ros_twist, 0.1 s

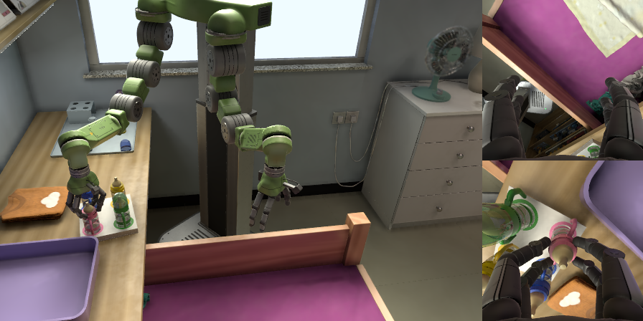R 599 69 110, 1 0 -100, 100 5 1, 32, tips 19 -25 146, 18 23 146, -18 23 145, -18 -23 146. L 253 569 194, 0 0 -100, 99 13 0, 126, tips 18 74 147, 18 -74 147, -18 -74 147, -18 74 147. Base. Camera 1008 1120 977, -62 -56 -54, -68 73 3

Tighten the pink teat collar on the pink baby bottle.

right_twist: {linear: {x: 0.002, y: -0.004, z: 0.032}, angular: {x: 0.00, y: 0.00, z: 0.00}}
right_gripper: {position: 0.061}
right_thumb: {thumb_x: 0.000, thumb_y: 0.000, thumb_z: 0.000}
right_index: {index_x: 0.000, index_y: 0.000, index_z: 0.000}
right_middle: {middle_x: 0.000, middle_y: 0.000, middle_z: 0.000}
right_ring: {ring_x: 0.000, ring_y: 0.000, ring_z: 0.000}
left_twist: {linear: {x: 0.000, y: 0.000, z: 0.000}, angular: {x: 0.00, y: 0.00, z: 0.00}}
left_gripper: {position: 0.126}
left_thumb: {thumb_x: 0.000, thumb_y: 0.000, thumb_z: 0.000}
left_index: {index_x: 0.000, index_y: 0.000, index_z: 0.000}
left_middle: {middle_x: 0.000, middle_y: 0.000, middle_z: 0.000}
left_ring: {ring_x: 0.000, ring_y: 0.000, ring_z: 0.000}
cmd_vel: {linear: {x: 0.000, y: 0.000}, angular: {z: 0.00}}
